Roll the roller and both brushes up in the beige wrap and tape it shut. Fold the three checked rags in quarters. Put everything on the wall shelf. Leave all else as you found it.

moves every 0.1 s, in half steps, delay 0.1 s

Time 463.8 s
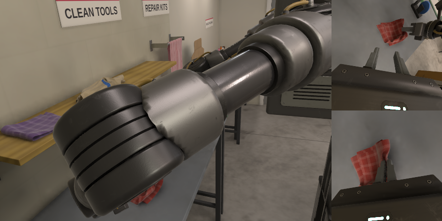C522 R475644449460586531570506571004e526556477 L460621392500567574590468529039e486530303

R506450502e486468518
R507450504e486466512
R509448505e486462512
R511450506499500497500e484456510
R515452507e482446509
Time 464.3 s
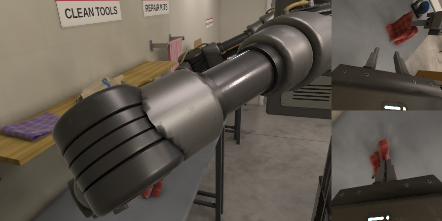C522 R477630450461587530569507572004e522547482 L460621392500567574590468529039e486530303

R516452507e481436506
R518454508e483434507
R522454511e486434510
R523454512499500497500e490438511
R523456512e492438512
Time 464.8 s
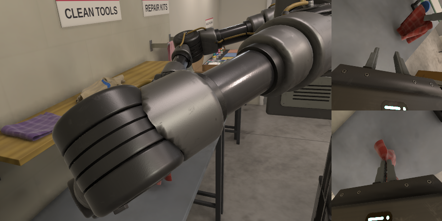C522 R482617452461588529569507572004e518530485 L460621392500567574590468529039e486530303

R523458512e494440506
R518466510e496452505
R511478506e498466499
R506490502
hold
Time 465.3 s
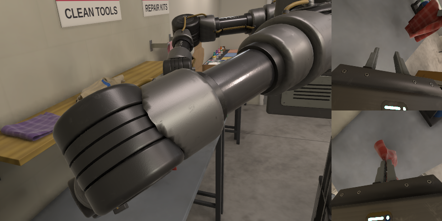C522 R486609454462588529569507572004e517519486 L460622392500567574590468529039e486530303

R500500500499502497500
hold
R502500501500500500500
hold
hold
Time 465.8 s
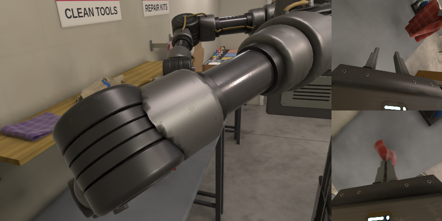C522 R486609454463588529570507571004e517519486 L460621392500567574590468529039e486530303

R500500500
hold
hold
hold
hold
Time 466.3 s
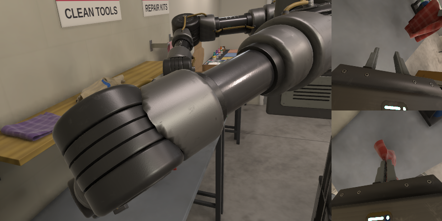C522 R486609454462588529570507571004e517519486 L460621392500567574590468529039e486530303

hold
hold
hold
hold
R501496503500494500500 L501500503501500503500
R501492504501488498500e499476508 L504498508503502505500
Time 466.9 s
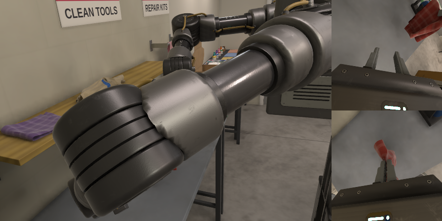C522 R486609454462588529569506572004e517518486 L460621392500567575590468529039e486530303

R501486511501478496500e502462520 L508496513506504508500
R500480513500470494500e504472539 L511496518507504511500
R501478515500468494500 L513498519508504513500
R501478515500468494500 L512496521508504513500
R501478515500466494500 L510496520508504513500
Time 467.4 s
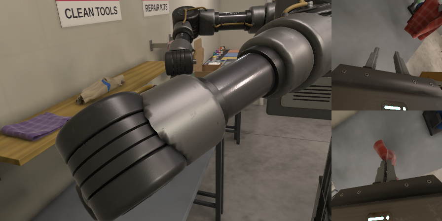C522 R486605457460590520551503586004e518511496 L462621396497562578594475524039e487532302

R500480513500466494500 L511496518509506511500
R503480511500466494500 L513496519509506511500
R503480511500466494500 L513496519510504514500
R501480511501468496500 L511498518508504513500
R501482511501468496500 L509496518509504511500
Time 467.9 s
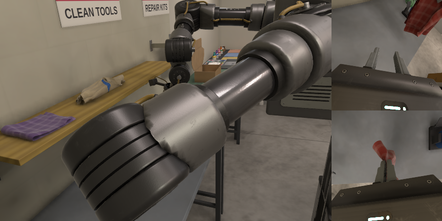C522 R486599461461592508521501598004e522506509 L465620401493555583597485518039e487536303

R501482511499466496500 L511496518509504511500
R499482510499466497500 L511498518508504509500
R499482508500466500500 L513498519508504509500
R502484507500466500500 L513496519508504509500
R500484506500466500500 L513498517508502507500
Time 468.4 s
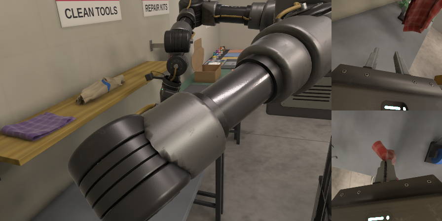C522 R486594463462593496489500599004e527503520 L468619406492548587599493513039e488540304

R500484506500466500500 L513496519508502507500
R500486506500466500500e519488532 L513498519507502504500
R499486508498466499500 L514498521507502504500
R499484508498466499500 L514496521509502505500
R500484506500466500500 L517498520509502505500
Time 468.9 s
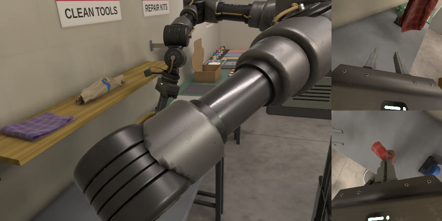C522 R486590465466593484458500591004e532501529 L471619411491541591599498511039e487544307

R501486504500466500500 L516498522510502503500
R501486504498466499500 L516498522508502502500e494514517
R500486506497468501500 L516498522508502502500
R500488506497468501500 L517496525510502501500
R502488507497466501500 L519496527510502501500
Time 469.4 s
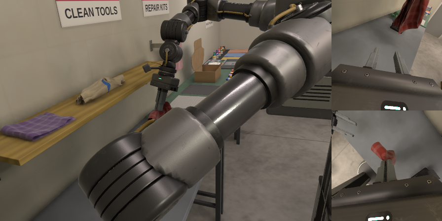C522 R486587466472592473432500573004e536500534 L476618417492534594600500509039e487548310

R503488505497466501500 L519498525508500501500
R501490504497466501500 L520498523508500501500
R501490504497466501500 L520498523510502501500
R501490504496466501500 L517496525510502501500
R501490504496466501500 L519498525509502499500
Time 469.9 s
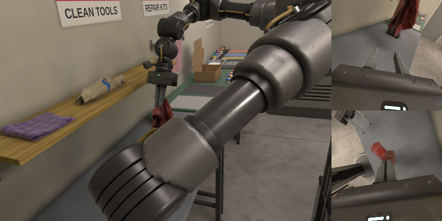C522 R486584468481591463412501548004e539499537 L481617424493525597600500507039e487554314

R501490504496468501500e501490498 L517498525508500501500
R503492503497468503500e499488496 L517498525510500501500
R503492503497466503500 L517496525510502501500
R503490505496466501500 L520498523508502501500
R501490504496466501500 L517496525508502501500
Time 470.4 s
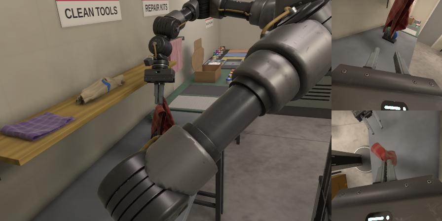C522 R487581469493589456402501518004e538496536 L485617431494517598600500506039e488560319

R501492504496468501500 L518498523508500501500
R501492504497476501500 L515498518508500501500
R503494503499484502500 L509500511
R504498501500492500500 L504498506
hold
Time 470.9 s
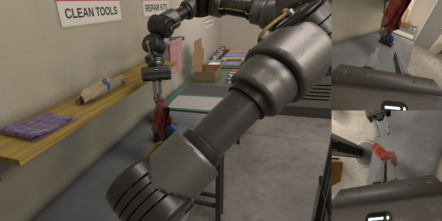C522 R487579470502588453400500495004e537495534 L489616436494511599600500506039e489564322

hold
hold
L500500500
hold
hold
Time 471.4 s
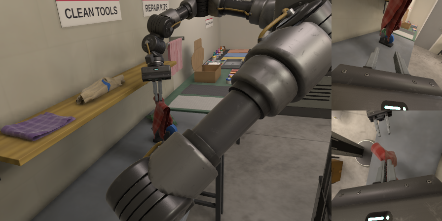C522 R487580470503588453400500495004e537495534 L489616436494511599600500506039e489564322

hold
hold
hold
hold
hold
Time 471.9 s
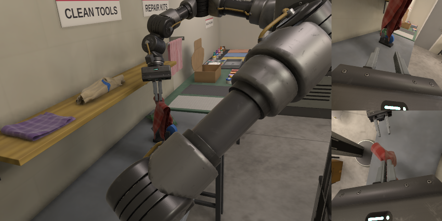C522 R487580470502588453400500495004e537495534 L489616436494511599600500506039e489564322

hold
hold
hold
hold
hold
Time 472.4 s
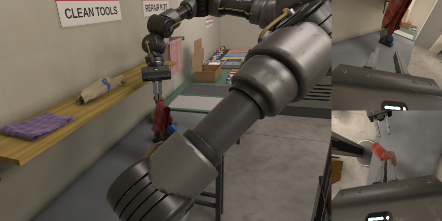C522 R487580470502588453400500495004e537495534 L489616436494511599600500506039e489564322

hold
hold
L496498507
L491496516502502501497
L485494527502504501500e485496527
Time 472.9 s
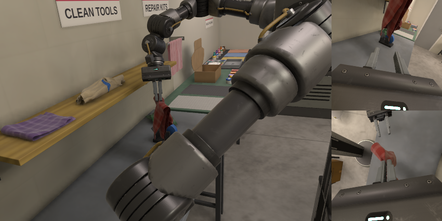C522 R487579470502588453400500495004e537495534 L488616437495511599600500506039e488564323

L482492536500504500500
L478490541500504500500
L476490541500504500497
L477490539500504500500
L477490537
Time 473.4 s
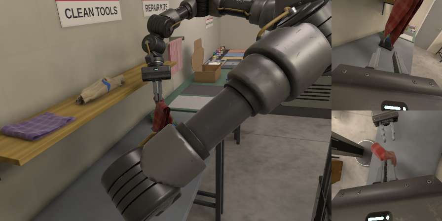C522 R487580470502588453400500495004e537495534 L482614447499510600600500501033e484563332

L484494530500502500500
L489496520
L496496511
hold
L501500498
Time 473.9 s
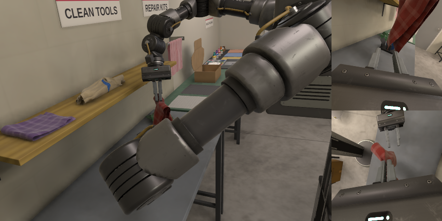C522 R487580470502588453400500495004e537495534 L479612453500510600600500500033e483563336

hold
hold
hold
L501500504500502500497
L501502509500502500496
L501502515500500500500
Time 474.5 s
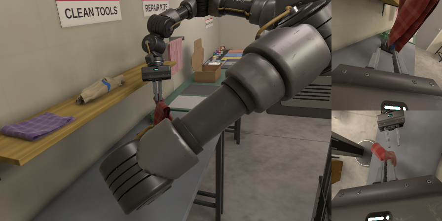C522 R487580470502588453400500495004e537495534 L479612453501510600600500499030e482563337

L503502522
L505500525
L503502524500500500496
L503502524
L503502522
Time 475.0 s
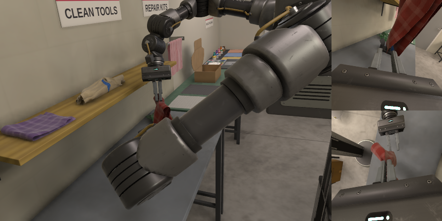C522 R487580470502588453400500495004e537495534 L480613459501510600600500499025e482565342

L503502518
L501500511
L500500506
hold
hold
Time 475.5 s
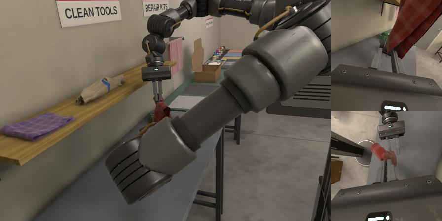C522 R487580470502588453400500495004e537495534 L480613463500510600600500500025e483566345

hold
hold
L501500498500500500490
hold
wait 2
L500498500500500500493
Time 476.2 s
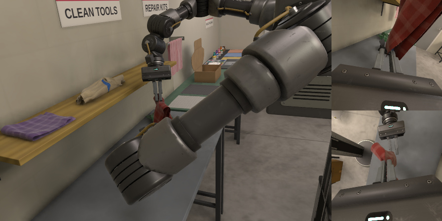C522 R487580470502588453400500495004e537495534 L480614462500510600600500500015e483566345

hold
L500500500
L502500501500500500494
L502500501
hold
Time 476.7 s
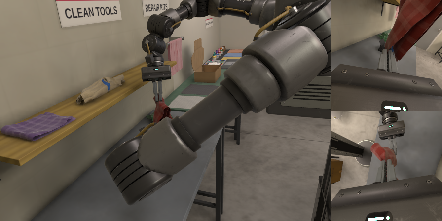C522 R487580470502588453400500495004e537495534 L480613462500510600600500500002e483566345

hold
hold
hold
L500500500
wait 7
R500502500 L497492495494498500500
R502504501498504499500 L494486487487496500500
R504506501497508501500 L488476477477496499500e470440477
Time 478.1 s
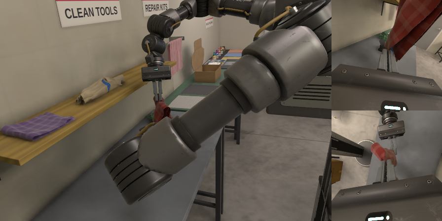C522 R487580470502588453400500495004e537495534 L480612462499513599600500501002e481563343

R503508503496512501500 L487468470469494498500
R503510503496512501500 L485464468466494500500
R505512504496512501500 L485464468466494500500
R503512503496514501500 L484462472465494499500
R503514503496514501500 L486458472465494497500
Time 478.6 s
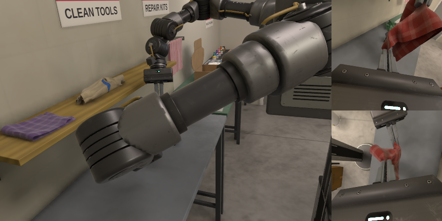C522 R488583471497586450400500506004e540500540 L476604454494540592600500507002e473541336

R506516502496514501500 L489460475465494497500
R506516502494514500500 L488458477465494497500
R505518504494514500500 L488456477463494496500
R505516504495514503500 L490458480466494495500e488394538
R504512501496510501500 L492468485473496498500e493416534
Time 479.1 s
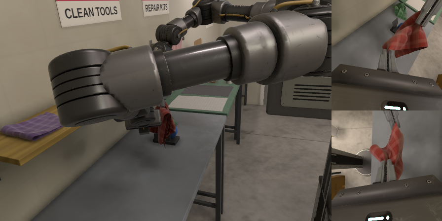C522 R489587471490584447402500519004e544506545 L473592447491566574599500512002e469516340

R502508501497506501500 L495480488482498498500
R500504500 L496490492490498499500
R501502498500502500500
hold
hold
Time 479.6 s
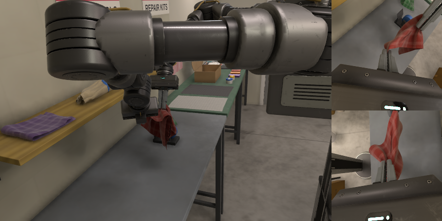C522 R489589471486583446403500524004e545507546 L472589444490575566599501514002e468509343

R501500503
hold
R501500503500500500536 L502498501
R501498503 L501494498496498501500
R503494503 L497488497491498501500
